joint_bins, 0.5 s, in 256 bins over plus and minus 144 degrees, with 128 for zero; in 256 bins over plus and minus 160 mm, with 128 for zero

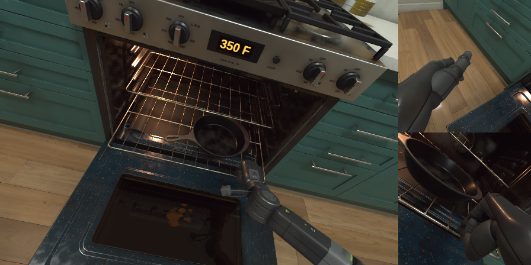R joints 11 50 -9 108 -19 -51 81, 539 -469 88, 35 -22 -91, 77 -48 41, 0, tips 21 44 80, 18 43 123, 6 44 74, -10 40 66, -22 38 60. L joints 33 28 1 142 22 -96 86, 529 228 285, 38 -57 -73, -69 -70 18, 0, tips 65 -96 80, 23 -81 105, 5 -84 111, -13 -79 106, -32 -68 91. Torso joints 20. Base. Head -28 22. Camera 319 -44 695, 54 -43 -73, -41 -89 22

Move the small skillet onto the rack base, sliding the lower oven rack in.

120 128 134 139 119 124 131 0 128 128 128 127 137 132 128 128 128 128 128 128 128 128 128 128 128 128 128 128 128 128 0 128 128 128 128 128 128 128 128 128 128 128 128 128 128 128 129 128 128 128 128 128
